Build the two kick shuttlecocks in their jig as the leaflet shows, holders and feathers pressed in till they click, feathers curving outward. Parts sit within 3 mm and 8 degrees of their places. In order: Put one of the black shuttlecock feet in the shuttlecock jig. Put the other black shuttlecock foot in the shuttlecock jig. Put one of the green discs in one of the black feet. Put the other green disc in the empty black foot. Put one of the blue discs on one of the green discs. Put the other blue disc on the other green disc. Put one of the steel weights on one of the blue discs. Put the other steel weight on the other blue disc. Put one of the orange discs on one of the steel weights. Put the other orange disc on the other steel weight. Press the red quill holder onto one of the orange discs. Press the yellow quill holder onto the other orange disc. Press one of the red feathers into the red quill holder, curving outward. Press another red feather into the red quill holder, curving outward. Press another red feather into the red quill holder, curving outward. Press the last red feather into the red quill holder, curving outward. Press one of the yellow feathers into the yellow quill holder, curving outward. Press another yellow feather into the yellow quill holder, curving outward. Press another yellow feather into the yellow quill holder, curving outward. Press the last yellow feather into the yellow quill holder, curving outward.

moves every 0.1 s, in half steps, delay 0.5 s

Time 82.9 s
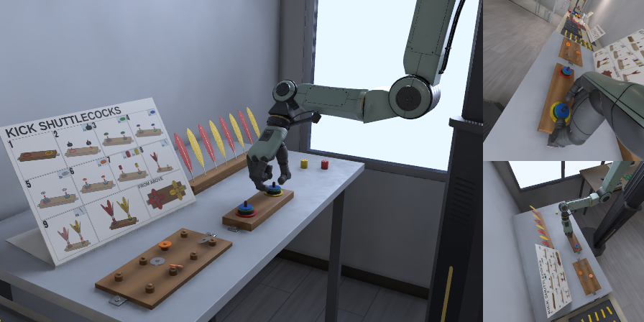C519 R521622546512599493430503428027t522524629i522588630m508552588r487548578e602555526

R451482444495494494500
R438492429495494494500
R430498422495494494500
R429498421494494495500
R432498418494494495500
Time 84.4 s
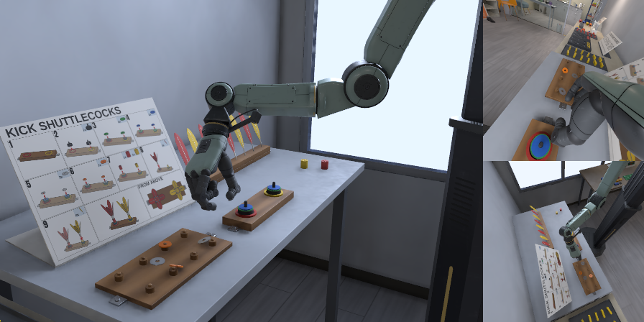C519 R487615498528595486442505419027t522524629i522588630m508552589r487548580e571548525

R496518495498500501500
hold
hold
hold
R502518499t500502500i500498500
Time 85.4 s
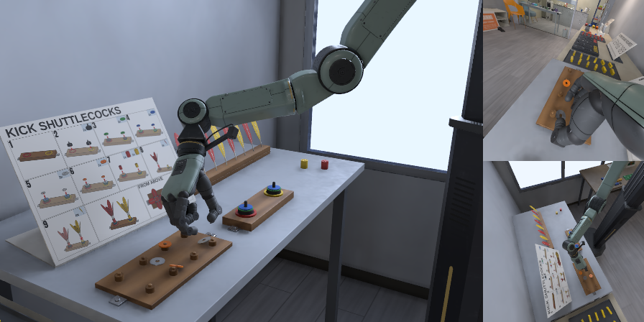C519 R479620480533593484446504416027t522524629i522588630m508552589r487548580e554539519

R501500502i500502501
hold
Rt500502500i500499501
Rt500505500i500495500
hold
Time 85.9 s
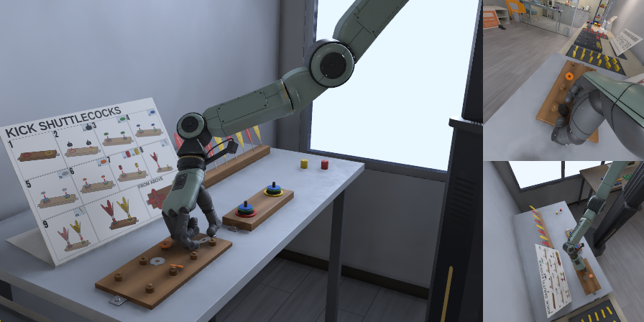C519 R479628480534593485447505415023t522527629i523585630m508552590r487548580e549536519

Rt500504500i500495500
Ri501495500
Ri501495500
Rt500502500i501495500
Rt500499500i499500500
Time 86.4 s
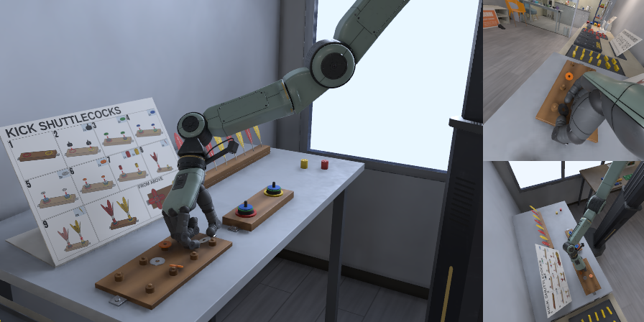C519 R479628480533593485447505415018t522530629i523582630m508552590r487548580e549536519

Rt500501499i500499499m500500498r500500499
Rt500502499i500498499m500499496r500500496
hold
Rt500503499i500496499m500500496r500500496
Rm500500496r500500497
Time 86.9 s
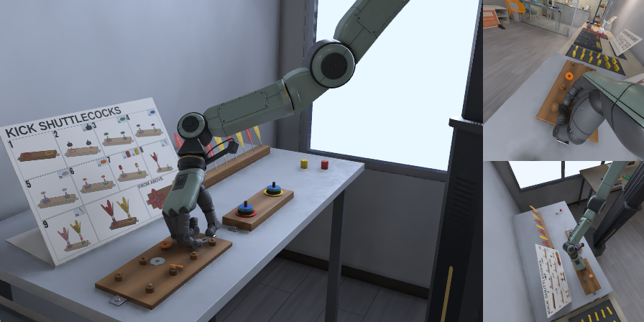C519 R479628480533593485447505415013t522533629i524577631m508552590r487548580e549536519

R502502499t500503499m500500496r500500497
Ri501496499m500500496r500501497
R502502499
R503494500m500501497r500501498
R503484500
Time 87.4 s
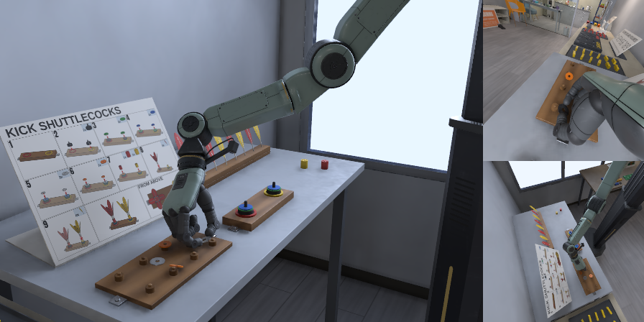C519 R479628480533593485447505415011t522534628i524576630m508552584r487548574e549536519

R502468503t500500499i500498500m500501499r500501499
R506458508501500502500m500500501r500501500
R518466524503502508500i500498499m500500503r500500501
R529476539504502512500r500499502
R535480544507500512500t500501500
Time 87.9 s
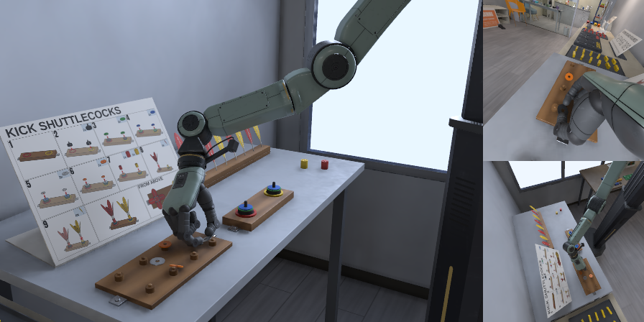C519 R480626480533593485447505415010t523535628i524575630m508553579r486550571e551537519

R538478551508500514500i500498499
R541476559508500517500m500500499r500501499
R548474564509500518500t500502499m500500498r500501498
R552472571510502520500i501497499
R554474572510502520500t500503499i501496499m500500498
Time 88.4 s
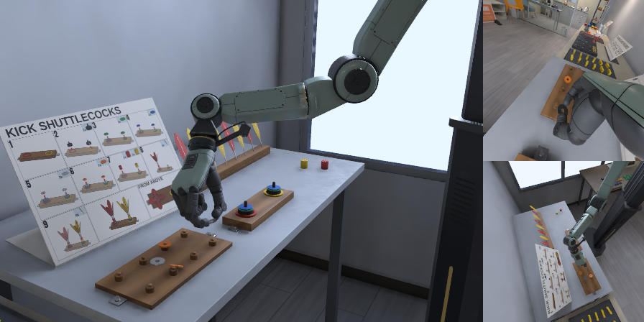C519 R484618486526596487446504416010t523534628i524575630m508553581r487550572e563545521

R546482563510500517500r500500499
R533492548508500511500
R517508527505500506500
R507518512
R501514504503500500500t500502499i500497499
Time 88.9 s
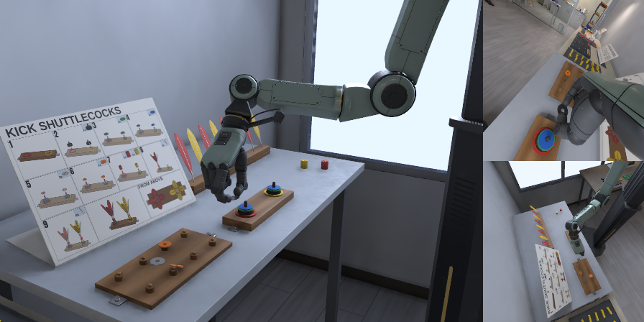C519 R496611504508600495444500417010t523535629i524575631m508553579r486550570e586553523

Rt500501499m500500501r500500501
R501500502m500500502r500500502
R501498502m500500503
Rr500499502
hold
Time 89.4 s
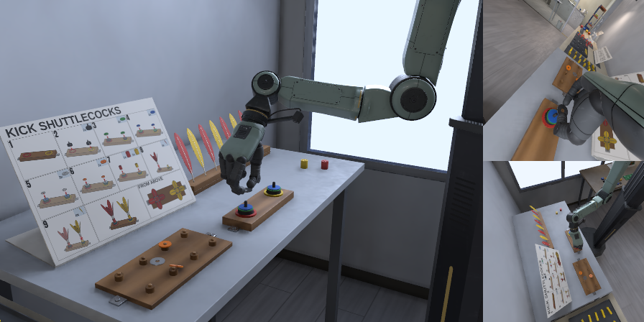C519 R502612513499600499444499417010t523535629i524575631m508553578r486550570e599555523

R500504497
R500514497
R500524497
R500524497
R500520500
R501516502
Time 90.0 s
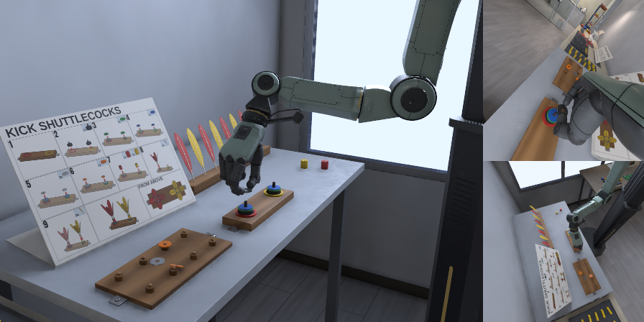C519 R502612513499600500444500417010t523535629i524575631m508553581r487550572e599555523

R500516500
R500518500
R500518500
hold
R500502500
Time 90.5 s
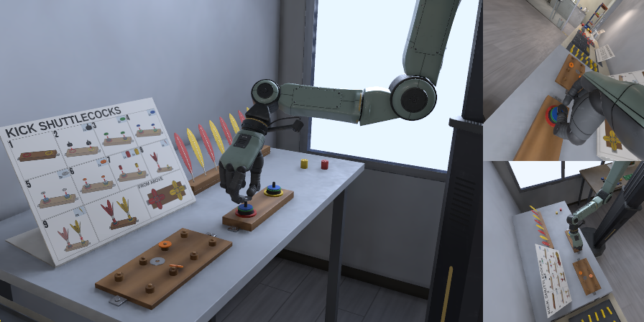C519 R502617513499600500444500417010t523535629i524575631m508553581r487549572e599555523

hold
hold
Rm500500501r500500501
Rt500498501i500502499m500500503r500500503
Rt500494500i499508499m500499506r500499505
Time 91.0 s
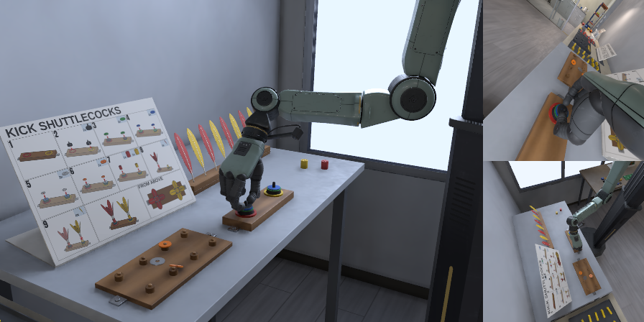C519 R502621513499600500444500417010t523535629i524575631m508553581r487549572e598555523

Rt500493499i499511500m500500507r500499506
Rt500493500
hold
hold
hold
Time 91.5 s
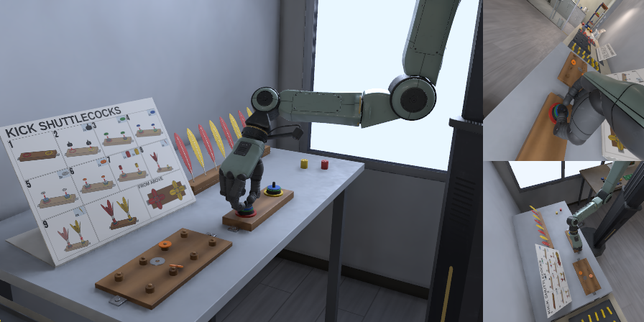C519 R502621513499600500444500417011t523534629i524576630m508553584r487549575e599555523

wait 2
R500494500
R498480497499502498500
R496470491497508500500
R489474478494518499500
R486486468493526498500
R483494460490530497500
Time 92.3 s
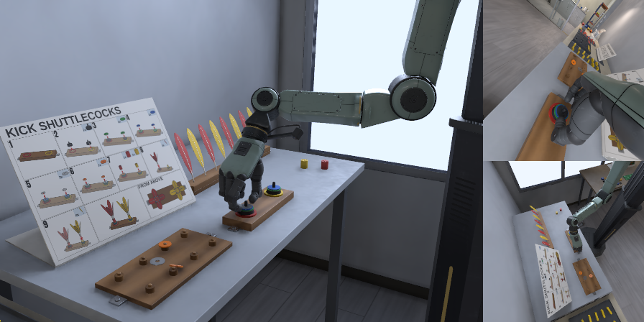C519 R502621513499600500444500417024t522526629i523586631m508553590r487548580e599555523

R482498459490534497500
R480500460490534497500
R480500460489534498500
R479500458489534498500
R475502456490534497500
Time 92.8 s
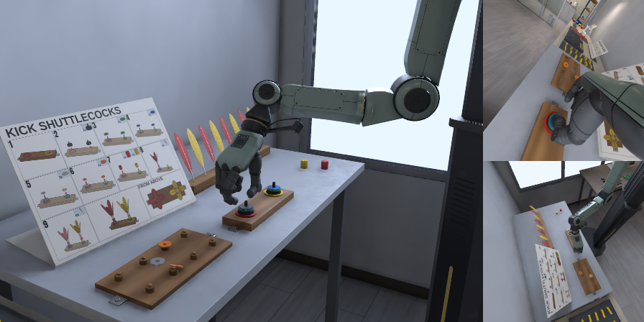C519 R499616507501600496432498427024t522526629i523586631m508553590r487548580e601555522

R471502457490534497500
R467500455492532499500
R460500453492532499500
R454500452490534497500
R447498449489534498500
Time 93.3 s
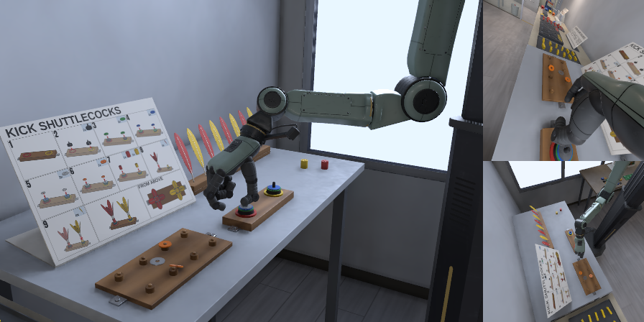C519 R494615496501599487413495451024t522526629i523586631m508553590r487548580e603555521

R439498448490534500500
R439500448492534499500
R439500448490534497500
R439500448490534497500
R442500448492532499500
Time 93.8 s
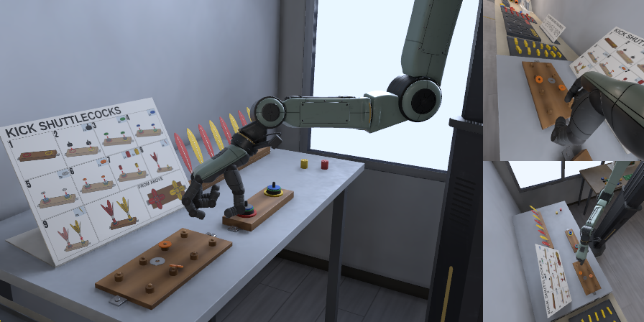C519 R484616483499598478402495481024t522526629i523586631m508553590r487548580e597555519

R449506455493528498500
R461514467494522499500
R476522481497514500500
R491524492
R499514498500502500500
